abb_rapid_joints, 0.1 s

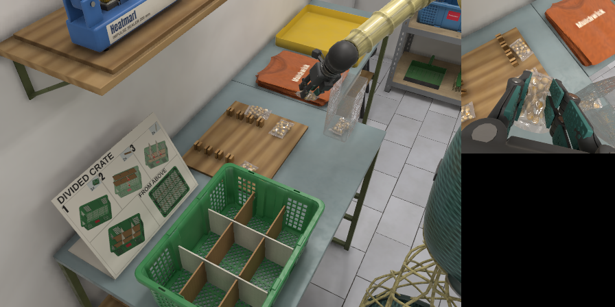R joints 115 58 57 131 60 78 125, 660 -286 234, 47 -23 -85, -70 -69 -19, 32. Torso joints 711. Camera 234 889 1134, 39 -60 -70, -85 -52 -2
MoveAbsJ [115.4,58.1,56.8,131.1,60.5,78.3,125.2], vmax, fine, tool0;
g_MoveTo 31.7;
Set_torso [711.1];

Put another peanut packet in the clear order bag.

MoveAbsJ [118.5,62.2,58.3,130.3,70.0,80.4,125.1], vmax, fine, tool0;
g_MoveTo 31.5;
